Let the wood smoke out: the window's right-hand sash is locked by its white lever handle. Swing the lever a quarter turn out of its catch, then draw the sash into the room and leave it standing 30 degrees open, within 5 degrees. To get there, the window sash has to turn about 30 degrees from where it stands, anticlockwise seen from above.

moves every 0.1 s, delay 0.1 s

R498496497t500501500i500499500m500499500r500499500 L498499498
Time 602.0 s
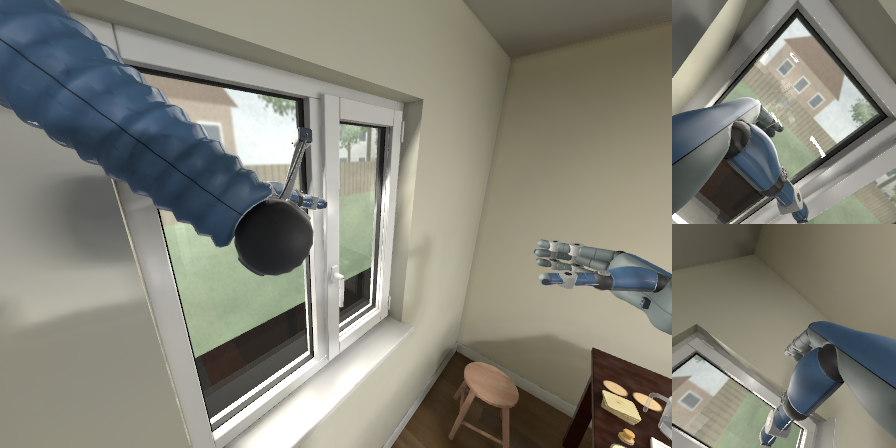C516 R634559378423507563562492578154t526483696i537667699m507668700r478668694e679562203 L467520384526518595596504472154t526517696i537333699m507332700r478331694e405448282

R490499499499500499500t500509502i500491501m500491500r500491500
R478502504498499497500t500511502i500488501m500488500r500488500
R464506509496499495500t500516501i500486501m500488500r500488500
R455508513495498494500t500512500i500488500m500488500r500488500
R451509514495498493500t500510500i500488500m500488500r500488500
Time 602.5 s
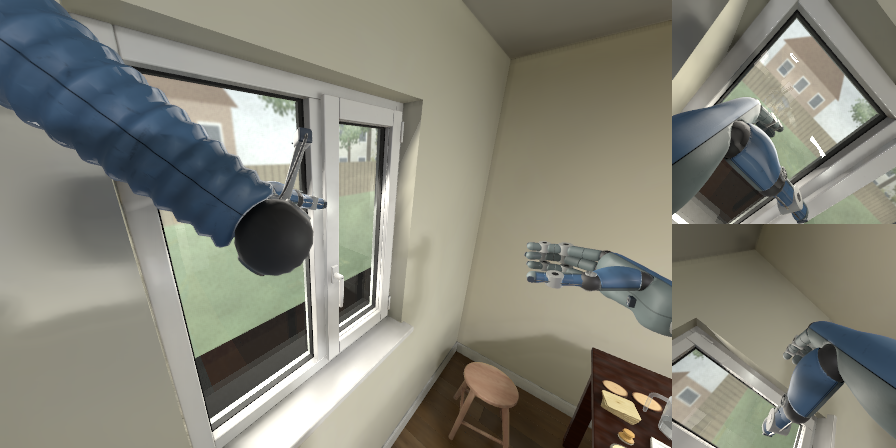C516 R627561381422511562561492579130t527498699i537652700m507655700r478656694e679559206 L466520384526518595596505473154t526517696i537333699m507332700r478331694e404448282

R447511516494498492500t500511500i500489500m500488500r500488500e501436545
R441512517494498492500t500512500i500488500m500488500r500488500e496424555
R435514519493497491500t500510500i500488500m500488500r500488500e489419567
R431516521493497491500t500509500i500489500m500488500r500488500e482419573
R430519522492497490500t500509500i500488500m500488500r500488500e473424579
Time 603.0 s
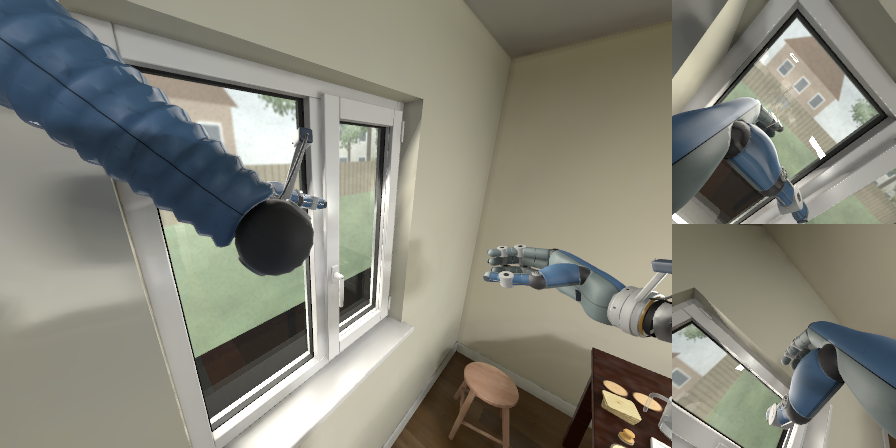C516 R606568388422523559558492581095t527513698i537633700m507636700r478636694e680535223 L466520384526518595596504473154t526517696i537333699m507332700r478331694e405448282

R429520523492497490500t500509500i500488500m500488500r500488500
R430520524492497490500t500509500i500489500m500488500r500488500
R431520524492497490500t500509500i500495500m500495500r500495500
R432521523492497490500t500509500i500497500m500495500r500496500 L499498498
R432521523492498490500t500502499i500496499m500498499
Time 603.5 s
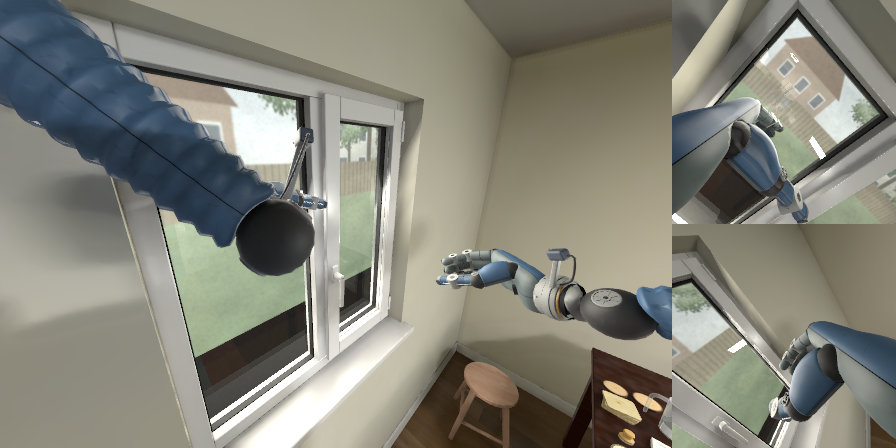C516 R579577398424539552554494584067t527527698i537619700m507620700r478621694e667507252 L467520383526518595596504473154t526517696i537333699m507332700r478331694e406448281

R432521523492498490500i500499500m500498500
R432522524492498490500t500502500i500498500
R432522524493497490500t500510499i500496500m500498500
R432522525493497490500t500500501i500501500m499500500
R432523524493498490500t499500500m499500500
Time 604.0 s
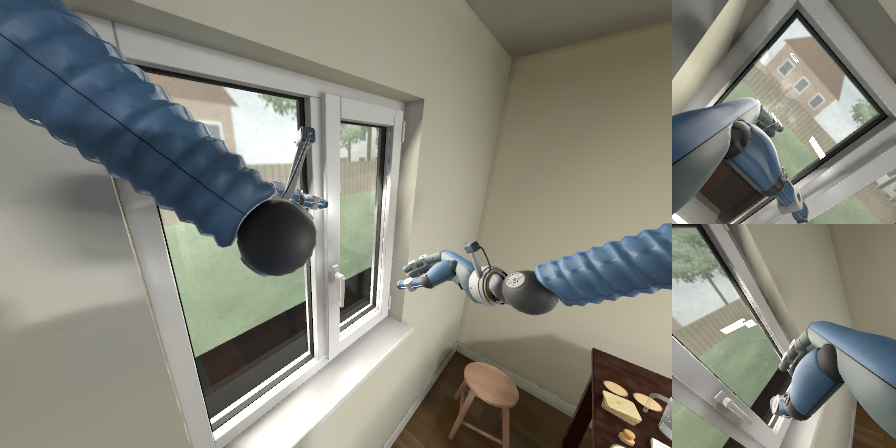C516 R553588407428553544550496587056t527534697i537614700m507617699r478619694e641489280 L467520383526518595596504473154t526517696i537333699m507332700r478331694e406448281

R433523524493498490500m500501500
R434525524493498490500
R434525524493498490500
R442522521494499492500
R453517517496499493500
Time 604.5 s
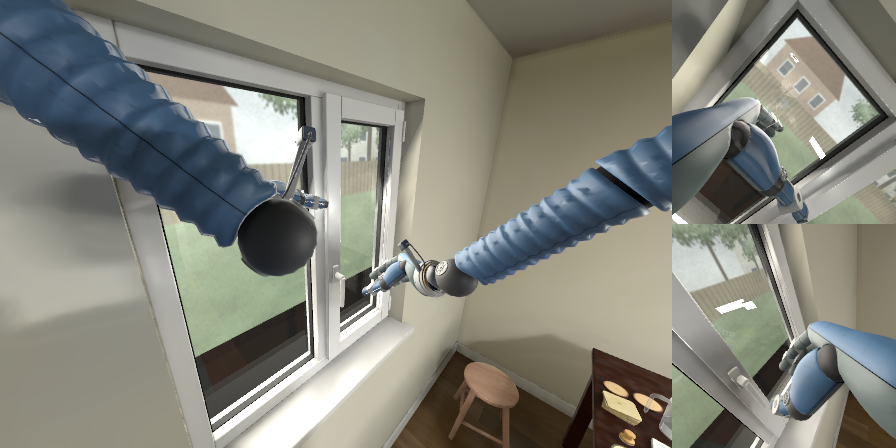C516 R525600418434567534546500589060t526532698i537618700m507618699r478619694e600481301 L467520383526518595596504473154t526517696i537333699m507332700r478331694e407448280

R470510510498500495500
hold
hold
hold
hold
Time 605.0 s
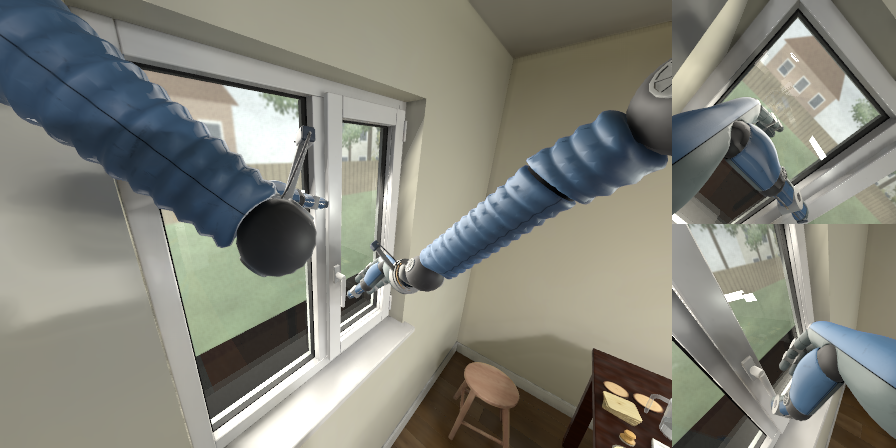C516 R518604420437571532545500589060t526532698i537618700m507618699r478619694e588481304 L468520383526518595596504472154t526517696i537333699m507332700r478331694e408448280

hold
hold
hold
R500497498
hold
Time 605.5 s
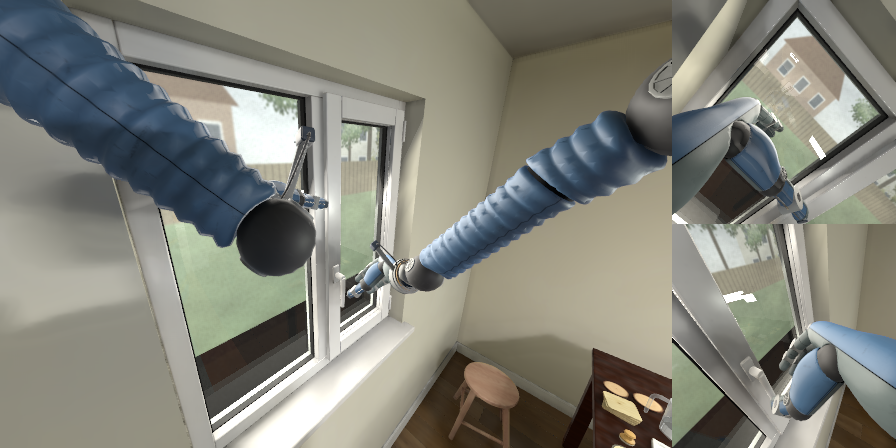C516 R518604420437571532545500589060t526532698i537618700m507618699r478619694e588481304 L467520383526518595596504472154t526517696i537333699m507332700r478331694e407448280

L501498497
hold
hold
hold
hold
R495507500t500505500i500495500m500495500r500495500
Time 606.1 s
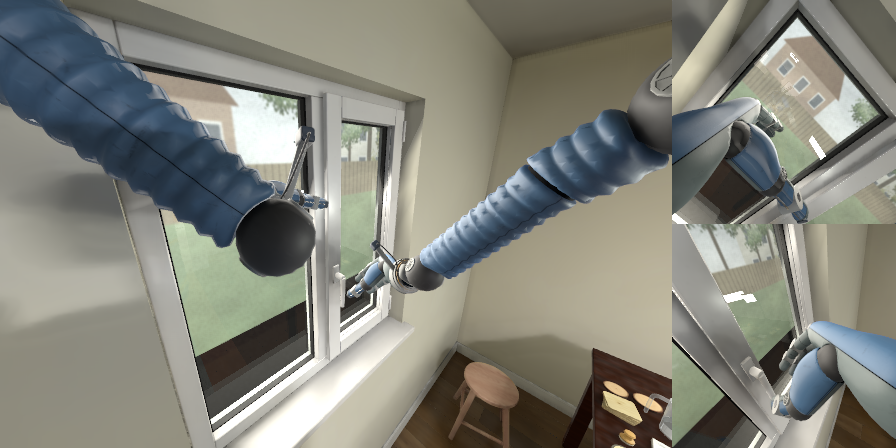C516 R518603420437571532546500589060t526532698i537618700m507618699r478619694e588480304 L467520383526518595596504472154t526517696i537333699m507332700r478331694e407448280

R489515502
R482522505i500495500r500495500
R479523508500500500500t500504500i500495500m500495500r500495500
R480522508i500495500r500495500
R482519507t500503500i500495500m500495500r500495500
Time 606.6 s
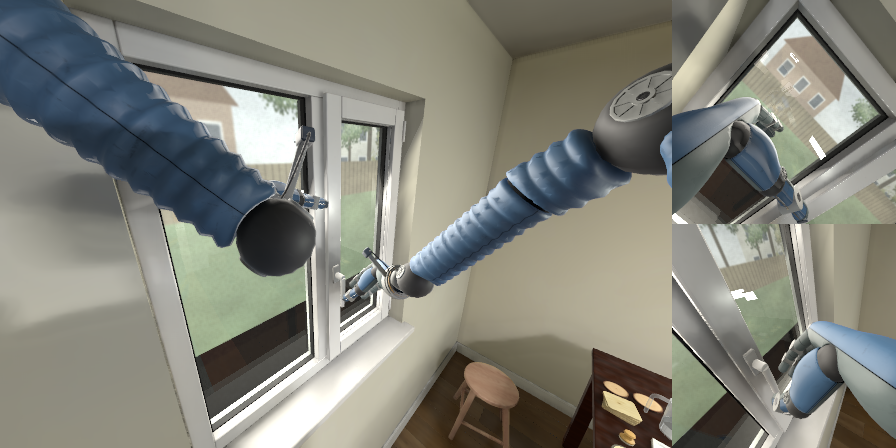C516 R513610423437571532545500589048t526538698i537611700m507612699r478612694e584485308 L467520383526518595596504473154t526517696i537333699m507332700r478331694e407448281

R486516505t500504500i500495500m500495500r500495500
R489511504i500495500m500495500r500495500
R491509502t500504500i500495500m500495500r500495500
R494506502t500504500i500495500m500495500r500495500
R495505501t500504500i500495500m500495500r500495500
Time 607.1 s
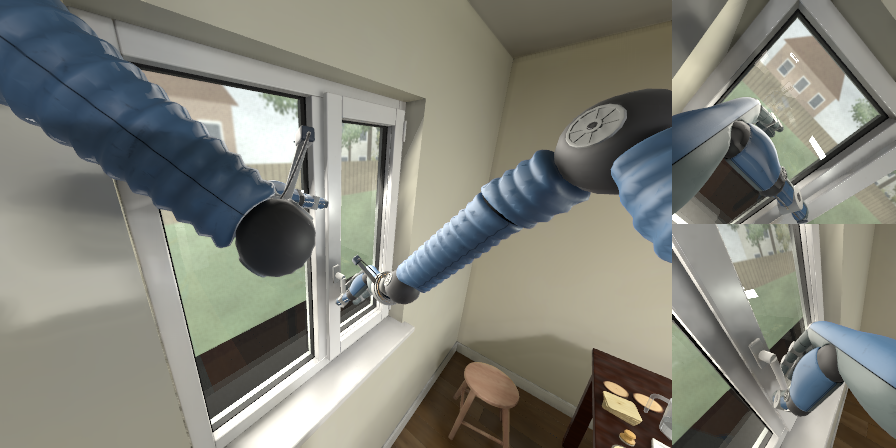C516 R507616425437571532545500589035t526542698i537603700m507604699r478604694e579491313 L467520383526518595596504472154t526517696i537333699m507332700r478331694e407448280

R497504500t500504500i500495500m500495500r500495500
R498502500t500504500i500495500m500495500r500495500
Rt500505500i500495500m500495500r500495500
Rt500505500i500495500m500495500r500495500
Rt500505500i500494500m500501500r500495500
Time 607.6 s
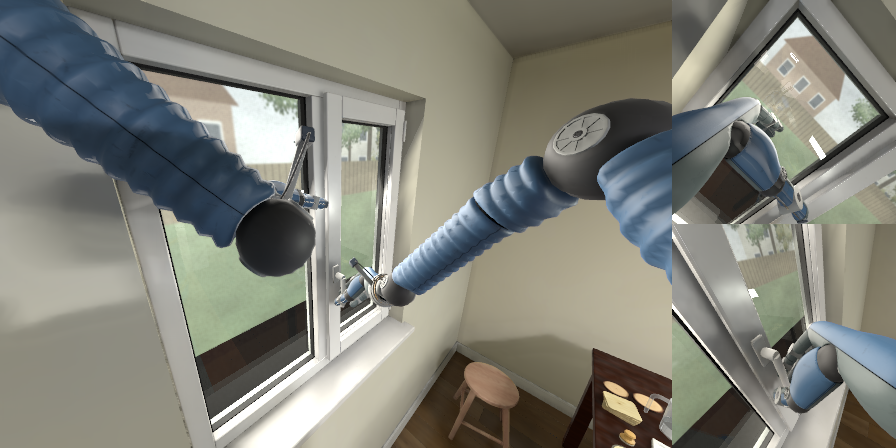C516 R506618426437571532545500589022t527549698i537596700m507597700r478596694e577493314 L467520383526518595596504472154t526517696i537333699m507332700r478331694e407448280

Rt500505500i500500499m500501500r500495500
Rt500505500i500501499r500495500
Rt500505500r500495500
Rt499505500r500495500
Rt499505500r500495500
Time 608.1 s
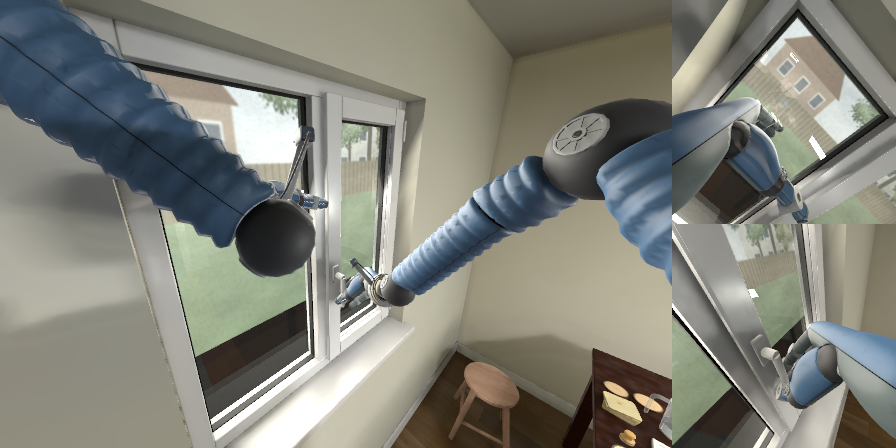C516 R505618426437571532545500589014t527557698i537596700m507597700r478588694e577493314 L467520383526518595596504472154t526517696i537333699m507332700r478331694e407448280

Rt500505500i500501500
Rt500505500
Rt500504498i500497499m500498499r500507500
R503498498t501512496i500492498m500496499
Rt502520492i500487496m500493497
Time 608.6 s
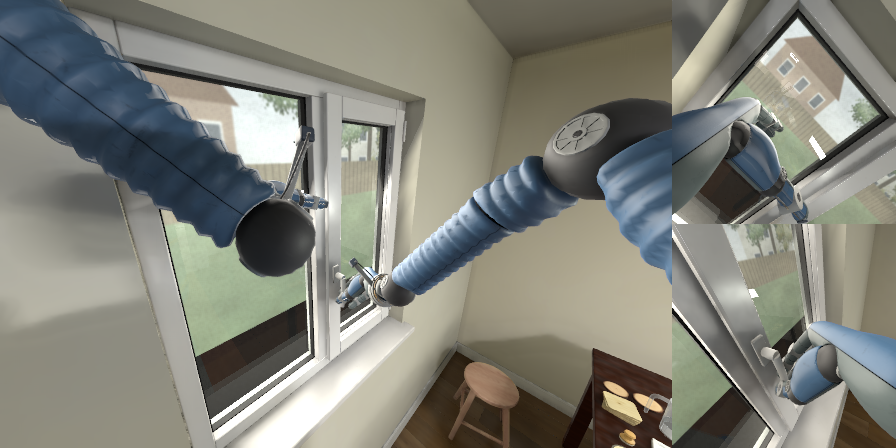C516 R505618426437571532545500589011t526560698i537596699m507598700r478588694e577493314 L467520383526518595596504472154t526517696i537333699m507332700r478331694e407448280

Rt502521492i500487496m500493497
Rt502521492i499488496m500493497r500499500
R503497498r500499500
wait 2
R505497500503500497500
R507496502507500493500
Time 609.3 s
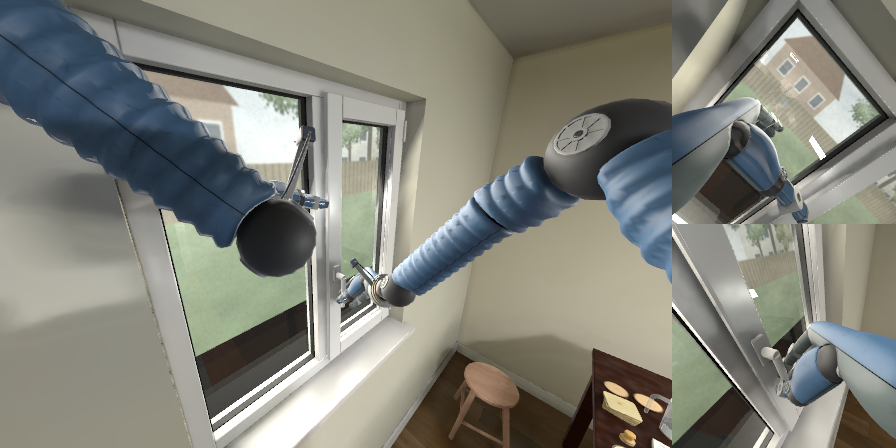C516 R506618426437571532545500589008t526562697i537594699m506596699r478591694e577493314 L468520383526518595596504472154t526517696i537333699m507332700r478331694e407448280

R509495504512500488500
R512494507515500485500
R514493510517501483500m501497499
R516492512518501482500
R516490512518501482500
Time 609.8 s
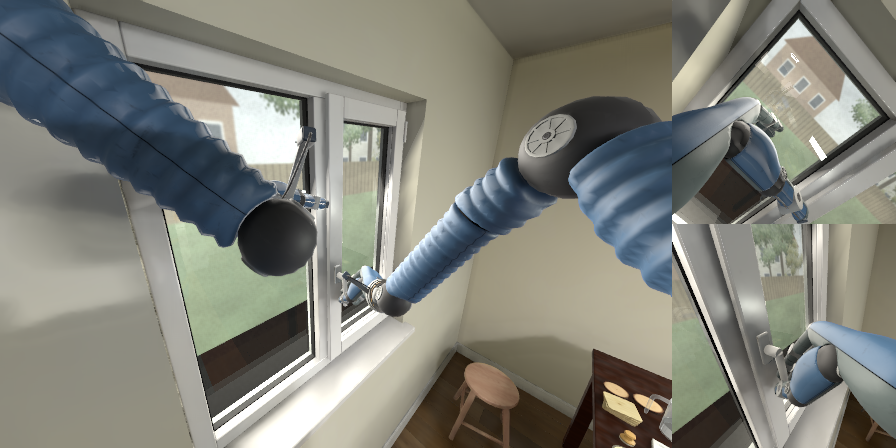C516 R509618428451575544542475587007t528560698i537594699m507592698r478591694e566493315 L468520383526518595596504472154t526517696i537333699m507332700r478331694e409448281

R516488512519501482500e465511503 L503498499
R515486511519501482500e476514505
R514485510519501482500t500523492m500499500e487518508
R513484509519501482500e495520510
R513483509519501482500e500522511 L502498497
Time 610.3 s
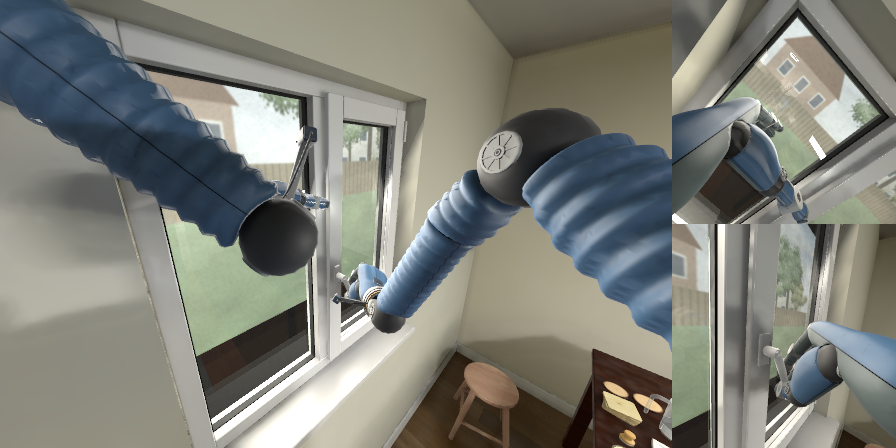C516 R513616432468573560533449580007t527559698i537593699m507592698r478591694e557495314 L468520383526518595596504472154t526517696i537333699m507332700r478331694e408448281

R513482508519501482500e503524512
R512481507519501482500e505525512
R511480506519500482500e506526513
R510479505519500483500e507527513
R509478505519500483500e508528513
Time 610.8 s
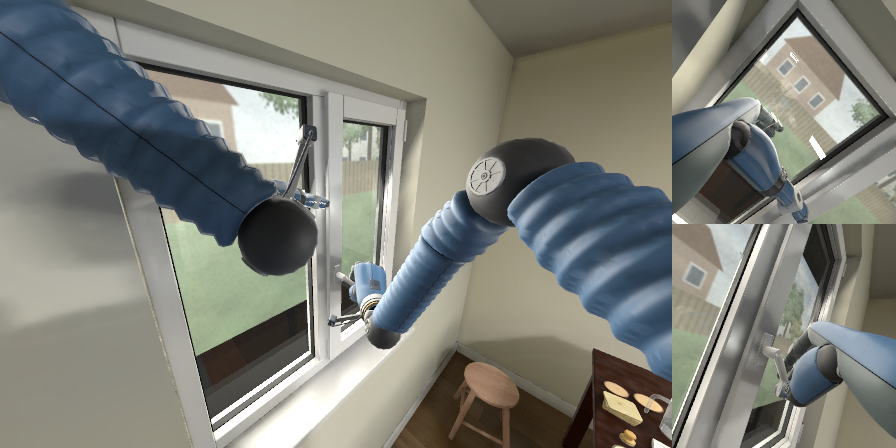C516 R517612435488562577515424563007t527559698i537593699m507592698r478591694e557504318 L468520382526518595596504472154t526517696i537333699m507332700r478331694e408448280

R508478504519500483500e509528512
R507477503519500483500e509529512
R506477502520500483500e510529511
R505473500520500483500e508529511
R504473499520499483500e502527509
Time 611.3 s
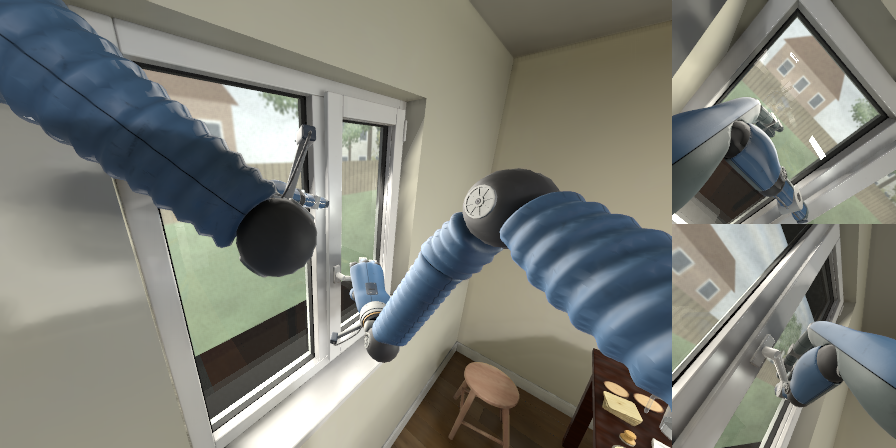C516 R519606437500546589496411546007t527559698i537593699m507592698r478591694e559511321 L468520382526518595596504472154t526517696i537333699m507332700r478331694e408448279

R503474498519499482500e501525508
R501475498518499483500e502526508
R501478497516499485500e504526508
R500480497513499489500e505523507
R501485497509499493500t500525491i500492497m500500501
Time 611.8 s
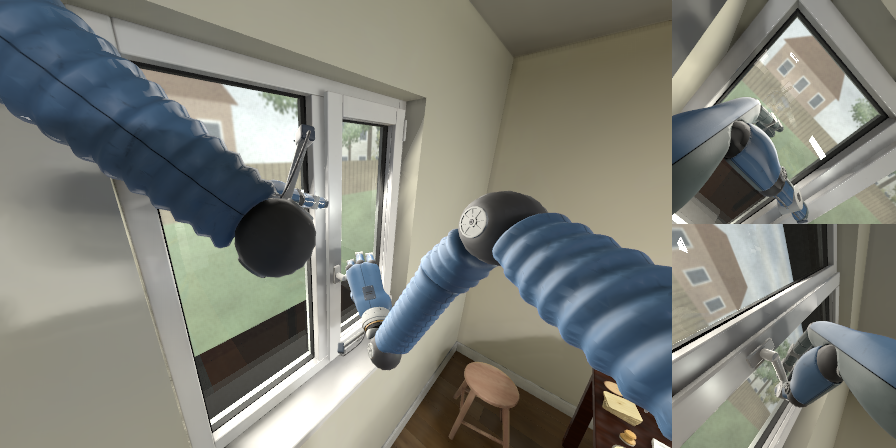C516 R520600437508524597474407525008t527558698i537592698m507592698r478591694e559519324 L468520382526518595596504472154t526517696i537333699m507332700r478331694e407447279

Rt502526491i500491497m500498499
R501486498
hold
hold
hold
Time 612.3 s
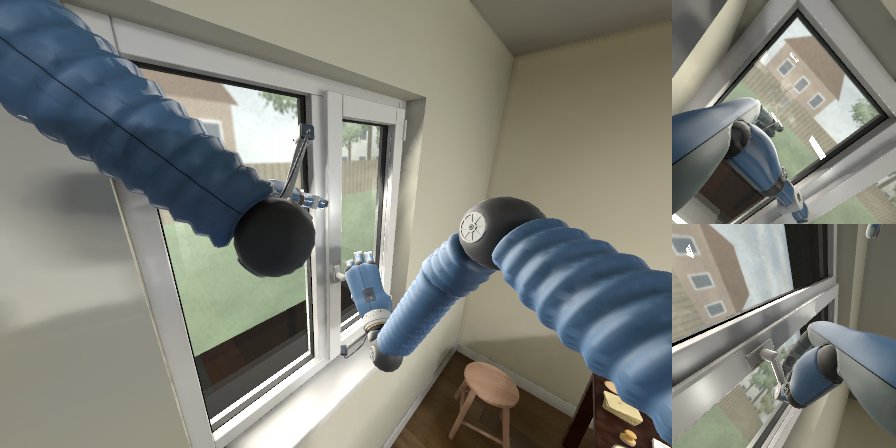C516 R520598437508519598470407520012t530552700i537588698m507590697r478591694e560521324 L467520382526518595596504472154t526517696i537333699m507332700r478331694e407447278

R504493497498499504500
R508495494495497507500
R516495489494494507500
R525496482496490505500
R538495475499486502500
R549496471500482501500 L503498496
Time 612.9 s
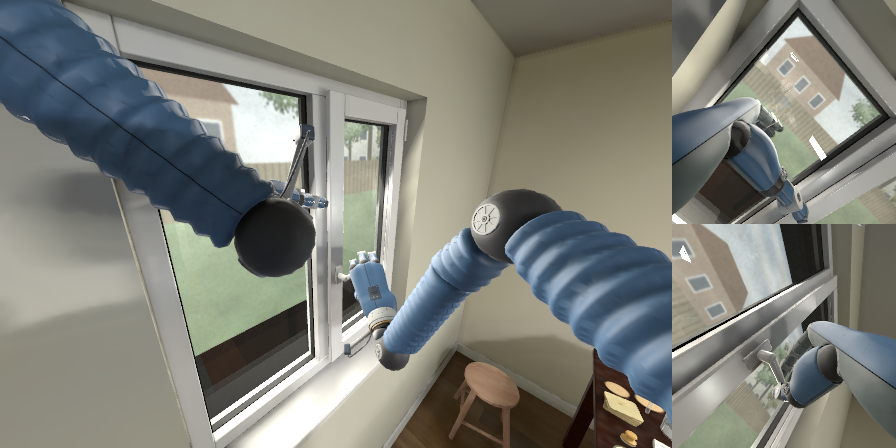C517 R522598435502524597474406524011t529553699i537589698m507590697r478591694e566518323 L468520382526518595596504472154t526517696i537333699m507332700r478331694e408447278

R557495470500480500500
R561495472500479500500
R563495476500479501500
R562495480500480501500
R556495484500482501500
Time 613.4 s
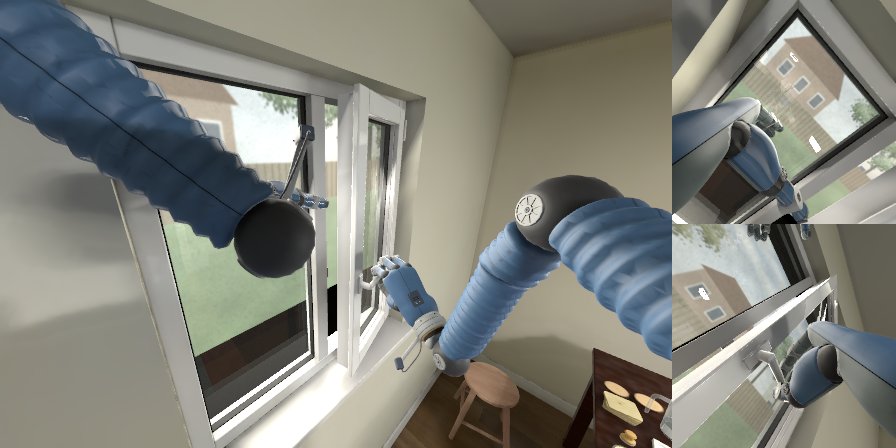C516 R540598426476524594469406516011t529553699i537589698m507590697r478591694e581514322 L467520382527518595596504472154t526517696i537333699m507332700r478331694e407448279

R549495488500485500500 L501498498
R537495491500489500500i499494498
R526496494500493500500
R515496496
R507495497
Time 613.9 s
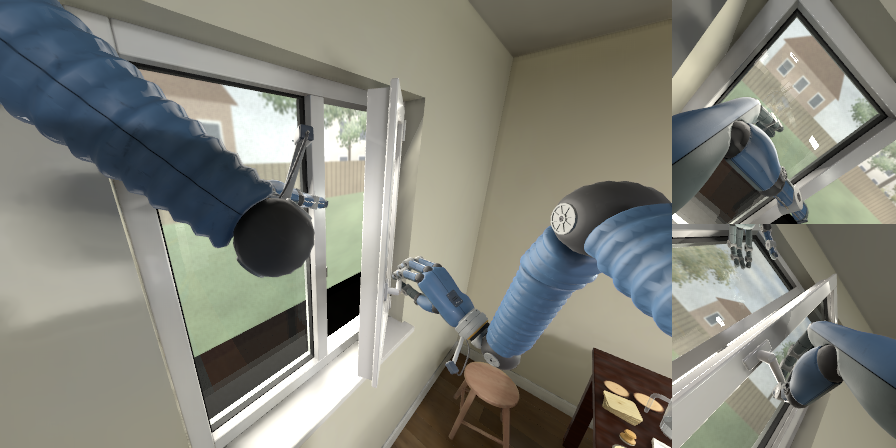C516 R556598421456524587467406509011t529553699i537589698m507590697r478591694e593516321 L467520382527518595596504472154t526517696i537333699m507332700r478331694e406448279

hold
R500495498
hold
hold
R501499498t500515496i500497499
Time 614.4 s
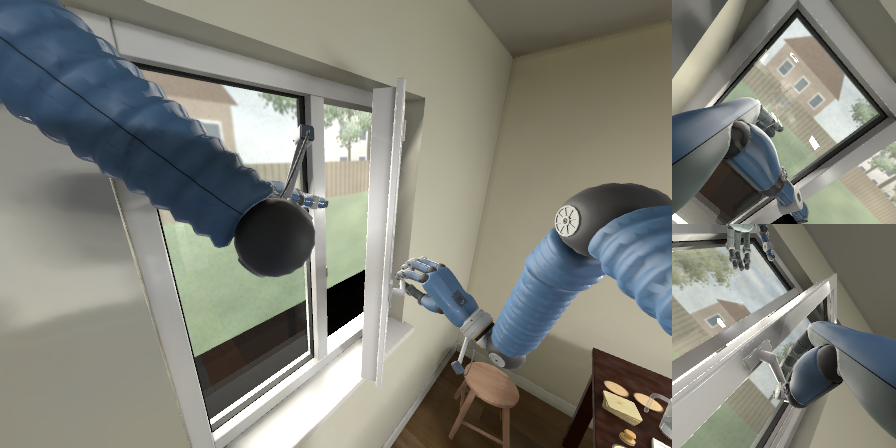C516 R558598421456524586467406509010t529553699i537589698m507590697r478591694e594516321 L467520382526518595596504472154t526517696i537333699m507332700r478331694e406448279

R501498497t500499500i500499500
R502498495t500499500i500502500m500502500r500502500
R502498494t500498500i500503500m500503500r500503500
R504499491t499499499i500505500m500505500r500505500
R505498487t498495499i500509501m500509501r500511500
R510496478t497485498i500518501m500516501r500511499e513497496
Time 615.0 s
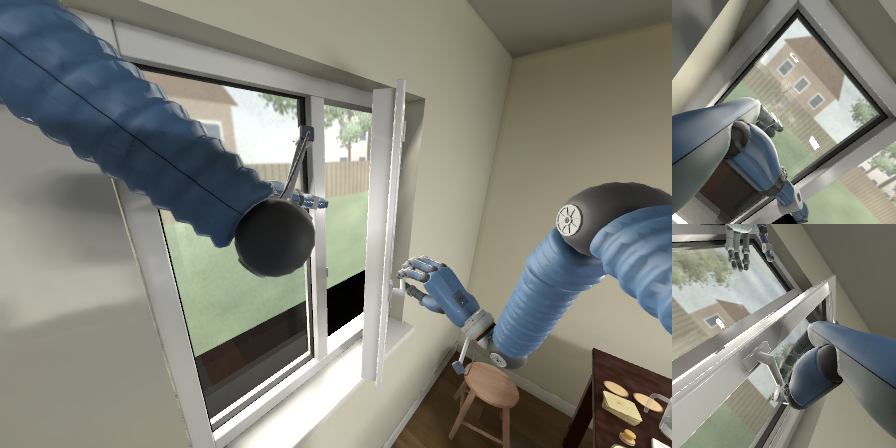C516 R559597421456524587467406509018t529548700i537592698m507593697r478594694e595516321 L467520382526518595596504472154t526517696i537333699m507332700r478331694e406448280

R515492468t498488498i500516501m500516502r500512500e530491489
R521489457t499493499i500511501r500511500e553487479
R525486451t499500500i500505501e567486470
R524486451e561487470
R521487457m500501501e550492473
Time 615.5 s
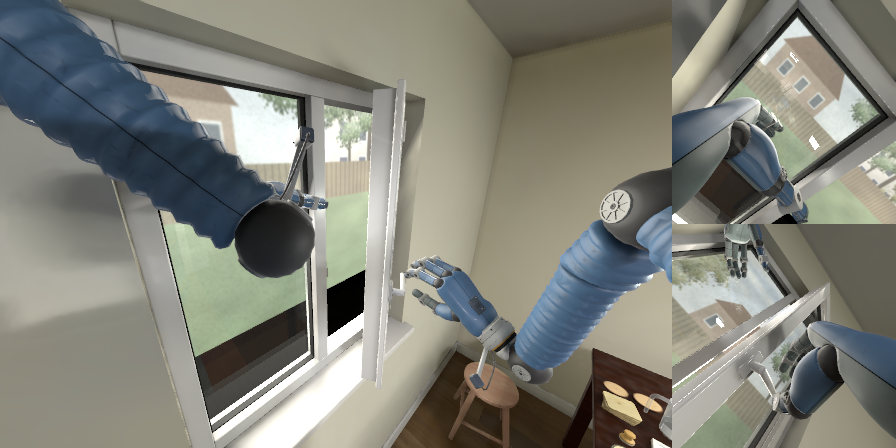C516 R566594407458524587467406510049t527536698i537611700m507611699r478612694e613508312 L467520382527518595596504472154t526517696i537333699m507332700r478331694e406448280

R514490468t500501500e536496480
R508494479e528501485 L498499500
R503496488
hold
hold
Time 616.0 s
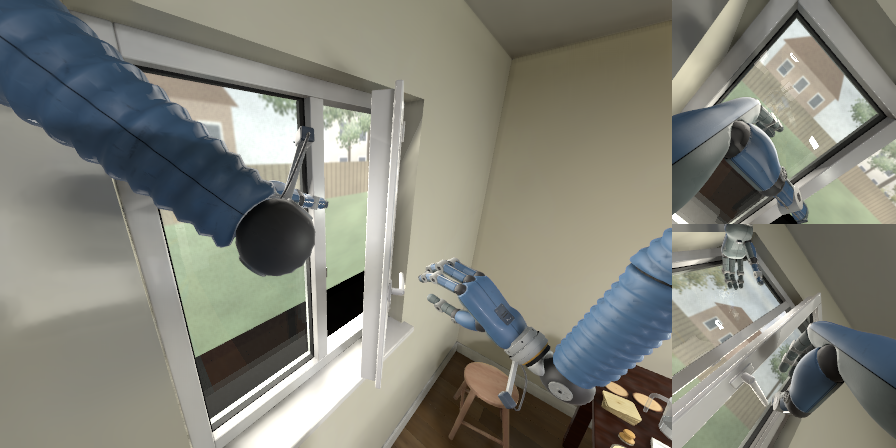C516 R571591397457524587467406509048t526538698i537612700m507612700r478612694e623506306 L467520383526518595596504472154t526517696i537333699m507332700r478331694e406448281

hold
hold
hold
hold
hold
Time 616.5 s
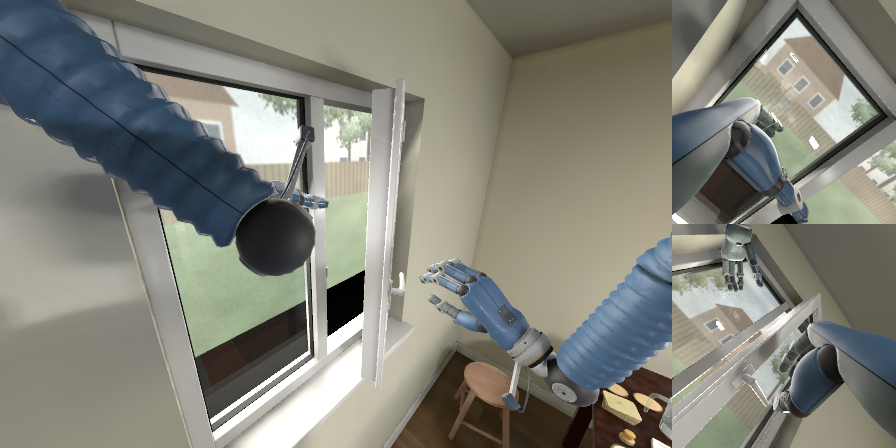C516 R571591396456524587467406509048t526538698i537612700m507612700r478612694e624506305 L467520383526518595596504472154t526517696i537333699m507332700r478331694e406448281

R496499499
hold
hold
hold
R498498498
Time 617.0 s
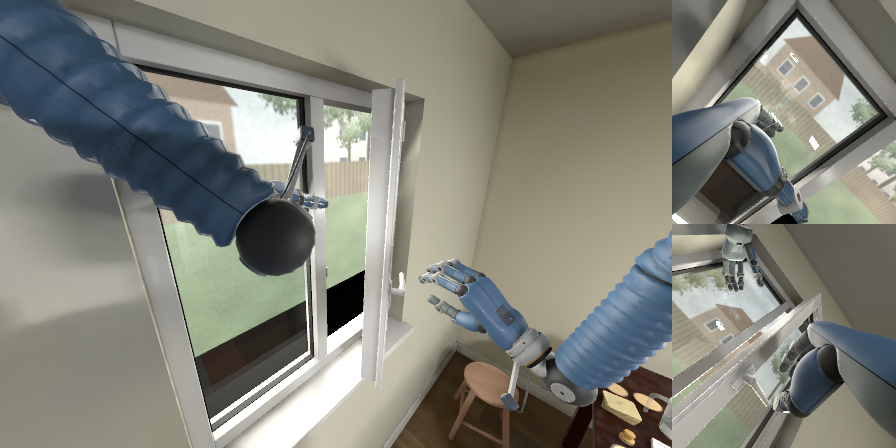C516 R571591396456524587467406509048t526538698i537612700m507612700r478612694e624506306 L467520383526518595596504472154t526517696i537333699m507332700r478331694e406448281

hold
hold
hold
hold
hold
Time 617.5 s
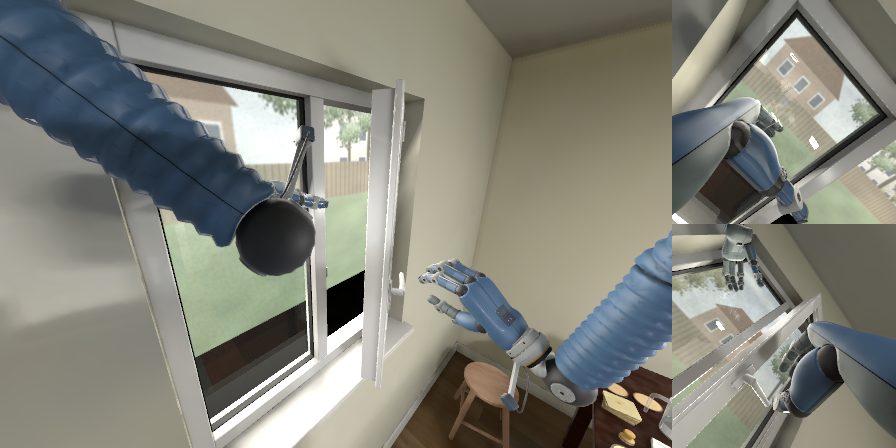C516 R571591396456524587467406509048t526538698i537612700m507612700r478612694e623506306 L467520383526518595596504472154t526517696i537333699m507332700r478331694e406448281

hold
hold
hold
hold
hold
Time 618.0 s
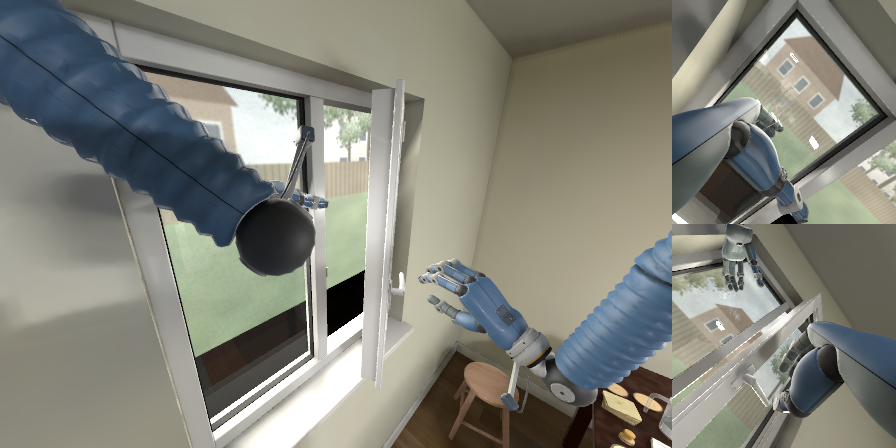C516 R571591396456524587467406509048t526538698i537612700m507612700r478612694e623506306 L467520383526518595596504472154t526517696i537333699m507332700r478331694e406448281

done
